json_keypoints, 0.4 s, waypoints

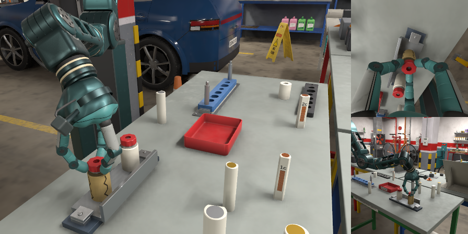R 457 -286 948, 0 -1 -100, -98 -22 0, 27, tips 0 -23 151, 18 10 151, -18 11 151. Base. Camera 894 -466 1246, -69 59 -42, 66 75 -2
{"arm": {"points": [457.0, -285.3, 1068.3, 479.4, -280.8, 948.2, 434.0, -291.0, 948.4], "thumb": [0.0, -22.6, 151.5], "index": [18.1, 10.4, 151.1], "middle": [-18.5, 10.7, 150.9]}, "base": [0.0, 0.0, 0.000]}

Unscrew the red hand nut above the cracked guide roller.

{"arm": {"points": [457.7, -285.2, 1068.8, 464.8, -271.6, 948.8, 450.8, -299.9, 948.9], "thumb": [0.0, -10.2, 146.0], "index": [3.2, 1.5, 143.1], "middle": [-3.5, 1.7, 143.4]}}
